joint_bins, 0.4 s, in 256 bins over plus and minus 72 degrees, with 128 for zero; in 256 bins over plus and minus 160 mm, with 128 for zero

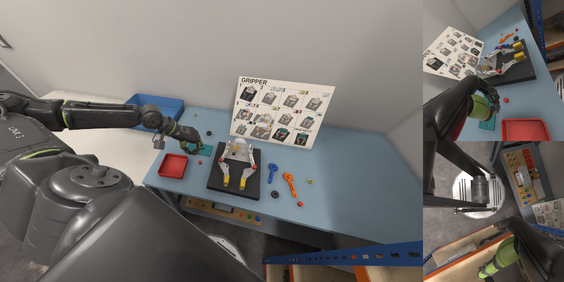R joints -63 8 -1 140 1 -80 -43, 0 -251 756, -43 -49 -76, 48 59 -65, 96, tips 15 -12 123, 21 106 124, 4 106 125, -13 107 122, -28 104 102. L joints 43 96 -63 129 90 -36 -15, 336 306 947, 0 -1 -100, -71 70 -1, 7, tips 15 -37 124, 24 -58 125, 6 -59 125, -10 -43 56, -22 -41 51. Torso joints 459. Base. Head 33 49. Camera 83 44 1425, 55 36 -76, 55 -84 0

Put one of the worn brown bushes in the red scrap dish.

128 128 128 128 128 128 128 255 128 128 128 128 128 128 128 128 128 128 128 128 128 128 128 140 139 110 113 179 113 43 0 128 128 128 128 128 128 128 128 128 128 128 128 128 128 128 128 128 128 128 128 128
